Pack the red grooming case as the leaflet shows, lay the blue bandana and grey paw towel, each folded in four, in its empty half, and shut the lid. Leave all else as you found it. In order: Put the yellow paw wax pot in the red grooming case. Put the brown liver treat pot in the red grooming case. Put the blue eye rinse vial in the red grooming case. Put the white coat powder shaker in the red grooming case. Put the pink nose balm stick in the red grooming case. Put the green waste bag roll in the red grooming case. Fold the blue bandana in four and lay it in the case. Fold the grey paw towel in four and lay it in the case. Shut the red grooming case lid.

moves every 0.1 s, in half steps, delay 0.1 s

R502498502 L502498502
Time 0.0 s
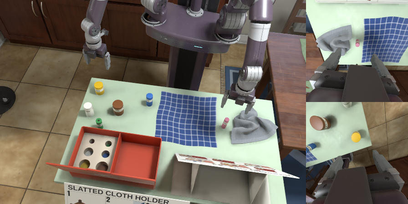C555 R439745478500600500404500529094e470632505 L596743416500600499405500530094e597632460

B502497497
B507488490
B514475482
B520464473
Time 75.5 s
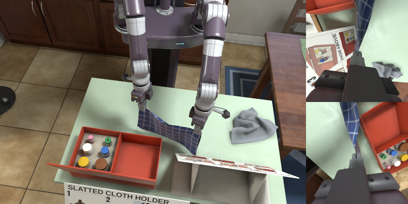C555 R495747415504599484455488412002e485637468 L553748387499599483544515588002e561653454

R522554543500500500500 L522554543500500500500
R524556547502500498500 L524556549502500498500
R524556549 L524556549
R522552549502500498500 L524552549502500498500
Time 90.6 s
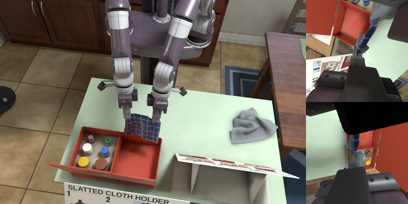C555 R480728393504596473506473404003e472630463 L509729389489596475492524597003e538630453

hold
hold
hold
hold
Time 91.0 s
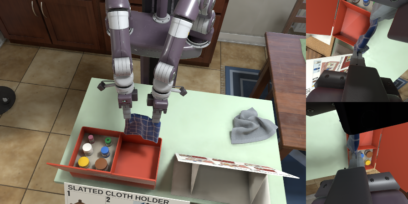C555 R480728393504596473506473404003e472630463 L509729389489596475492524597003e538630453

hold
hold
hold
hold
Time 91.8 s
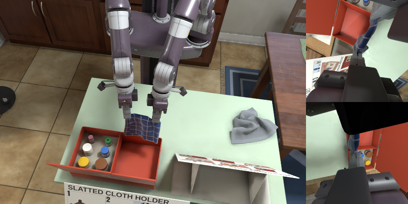C555 R480728393504596473506473404003e472630463 L509729389489596475492524597003e538630453

hold
hold
hold
hold
hold
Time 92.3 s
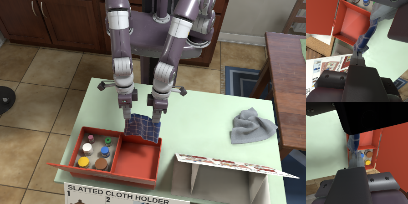C555 R480728393504596473506473404003e472630463 L509729389489596475492524597003e538630453

hold
R497498480496500500500e498518494 L497498480496500502500e502518494
R494498454492500500500 L494498454492500504500
R491498431488502499500 L492498427488502503500
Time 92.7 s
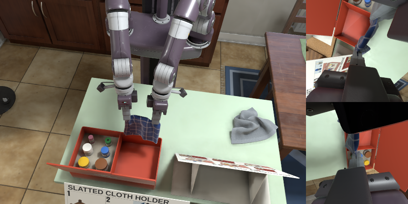C555 R480729390504596471507471405003e472631462 L508729386488596473491526596003e538631452

R488498413484502499500 L488498411484502503500
R487506407482502499500 L487506407484500505500
R489512409482502499500 L487510407484500505500
R490520419484502501500 L490520417484500503500
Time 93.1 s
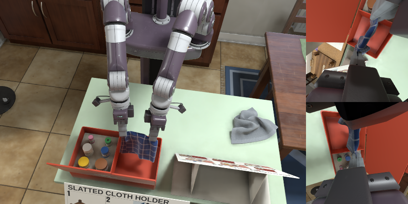C555 R477730369504591460505460409003e470642451 L505731364485591462491537593003e536642442

R492530429486502501500 L492530429486500503500
R491540439486500499500 L491540439488500503500
R493548450488500499500 L493548450490500501500
R492552458492500502500 L494554456492500502500
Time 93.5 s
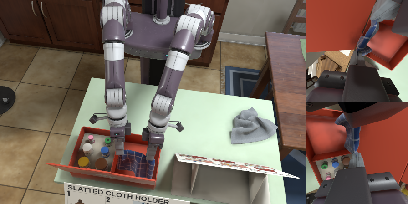C555 R475739354503588452505452412003e470654442 L503739350484588456491544590003e534655433

R494554464494500502500 L494556462492500502500
R499554482 L497554482
R502550506498502500500 L502548506500500500500
R505540528502502500500 L505540526502500498500
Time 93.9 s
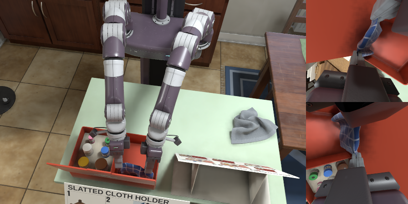C555 R474751350503587450504450413003e470664438 L503752345483587454491545589003e533666429

R506534538506502498500 L506534540504502498500
R506536544510504497500 L506536546508504496500
R506542544512506497500 L508542544510508493500
R506546544514508497500 L508546544512510491500
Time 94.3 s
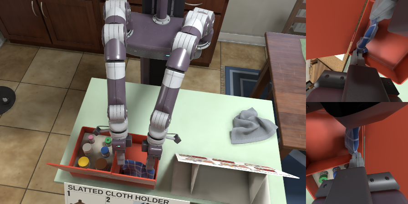C555 R476760358503590456501456410003e471665438 L504760354485590459495541591003e533666429

R508548544518510495500 L508546544514512491500
R508548546522512495500 L508548546519512489500
R508548546522514497500 L506548546521512489500
R508550548526514499500 L506548546523514487500
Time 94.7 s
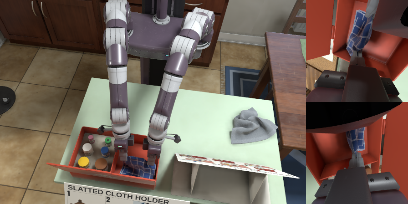C555 R477771368503595470491471405003e472670437 L506771364489596473506528596003e531671428

R508548544526510499500 L506548544523512487500
R506544542524508499500 L508546542523508489500
R506538540522506501500 L506540540520506491500
R504530532518502501500 L504530532516502495500
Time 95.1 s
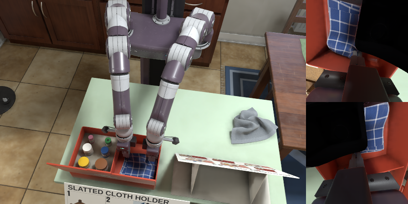C555 R478780376501599487485487402003e473675435 L507781371495599488515513598003e530677427

R503522526514500501500 L505522524512500497500
R501510516 L503510514
R502502506
hold
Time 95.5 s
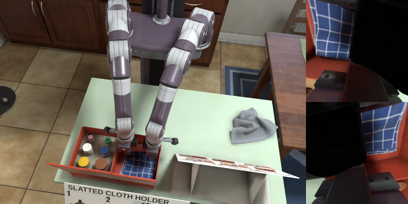C555 R479784380501600495484495401003e474680434 L507785376498600495515505599003e529681427

hold
hold
R500496502500500500507 L500496502500500500507
R500494504500500500515 L502494506500500498515
R501490514502500500500 L503490514502500498500
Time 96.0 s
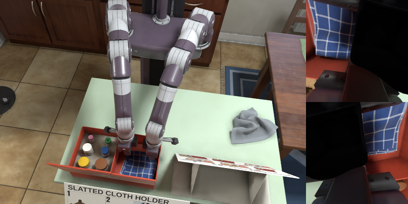C555 R479784380501600495484495401018e474679434 L508785376498600495515505599018e529681427

R503484522504500500500 L503484522504500498500
R505474524506500500500 L503474526506500498500
R505462526508500502500 L505462526506500498500
R503440518 L503438516504500498500
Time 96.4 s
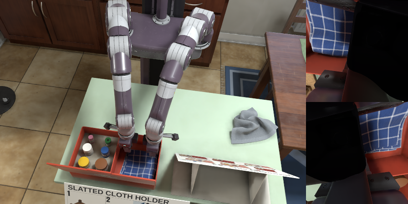C555 R480779385500600499484499401018e474673436 L508779381499600499515501599018e529674428

R502418508502500500500 L501418510
R502408506 L500410506
R500408506 L500406504
R501414510 L502412508
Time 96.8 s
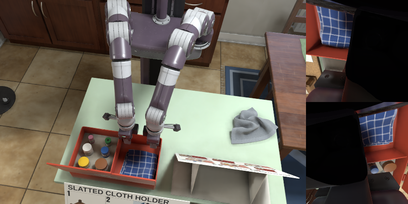C555 R480760387500600499484499401018e474659441 L508761382500600499515501599018e530660433

R503424512 L501424514
R503438514 L501440514
R501454510 L501456512
R500476506 L502476506
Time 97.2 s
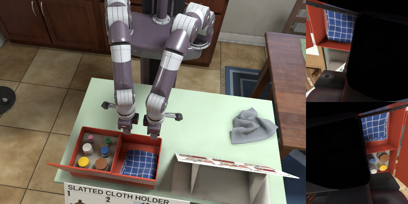C555 R480747389500600499484499401018e474650446 L509747384500600499515501599018e532650437

hold
hold
L500498502
hold
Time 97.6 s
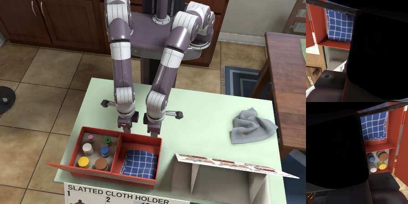C555 R480746389500600500484500401018e474649446 L509747384500600500515500599018e532650437

hold
hold
L500498502
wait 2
B501503503
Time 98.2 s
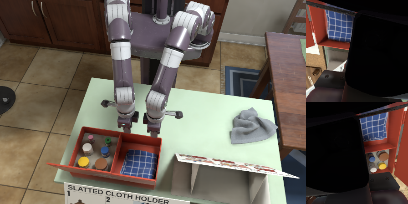C555 R480746389500600500484500401018e474649446 L509746385500600500515500599018e532650437

B503513511
B506526522
R512498499 B509539532
B510549540
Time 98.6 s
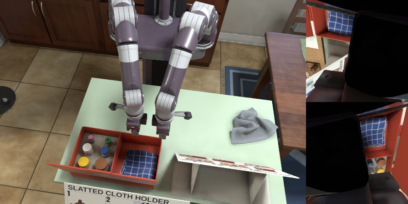C555 R497746384501600500490500400018e489650440 L526746381501600500509500600018e547650435

B511556546
B512558548
B512557548
B510551543
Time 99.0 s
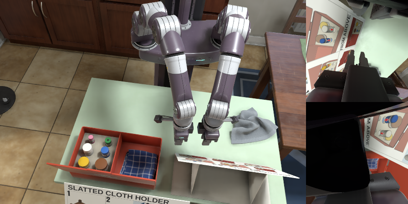C555 R543746375500600500505500400018e525649430 L572747377500600500495500600018e583650433

B508543536
B506531526
L492496504 B504518516
hold
